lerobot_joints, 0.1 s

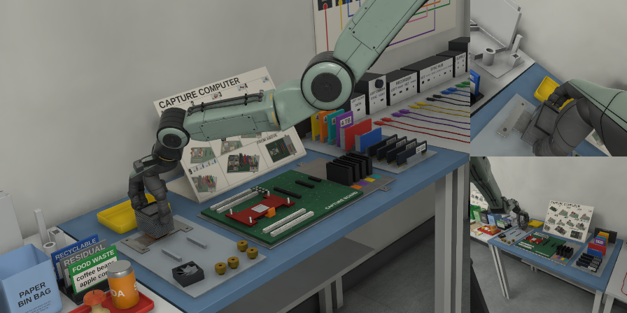R joints -37 34 48 -26 -53 46, 673 375 870, 0 0 -100, 100 2 0, 74, tips 19 9 149, 31 102 150, 9 103 150, -13 48 75. Torso joints 788. Base. Camera -511 1007 1493, 74 -56 -36, -63 -76 -11
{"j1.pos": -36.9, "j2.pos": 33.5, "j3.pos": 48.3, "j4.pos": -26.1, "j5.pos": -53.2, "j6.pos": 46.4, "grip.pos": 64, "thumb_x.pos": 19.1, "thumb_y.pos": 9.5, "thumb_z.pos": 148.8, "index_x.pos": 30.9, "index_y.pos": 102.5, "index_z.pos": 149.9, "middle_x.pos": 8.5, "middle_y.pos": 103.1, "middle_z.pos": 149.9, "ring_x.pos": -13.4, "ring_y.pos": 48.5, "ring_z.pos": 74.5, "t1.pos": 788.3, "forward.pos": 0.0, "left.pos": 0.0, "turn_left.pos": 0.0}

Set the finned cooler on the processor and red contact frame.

{"j1.pos": -36.9, "j2.pos": 33.5, "j3.pos": 48.3, "j4.pos": -26.1, "j5.pos": -53.3, "j6.pos": 46.4, "grip.pos": 52, "thumb_x.pos": 21.2, "thumb_y.pos": 36.4, "thumb_z.pos": 145.7, "index_x.pos": 29.8, "index_y.pos": 88.4, "index_z.pos": 149.2, "middle_x.pos": 8.2, "middle_y.pos": 90.8, "middle_z.pos": 148.3, "ring_x.pos": -13.5, "ring_y.pos": 49.0, "ring_z.pos": 71.6, "t1.pos": 788.3, "forward.pos": 0.1, "left.pos": 0.0, "turn_left.pos": 0.0}
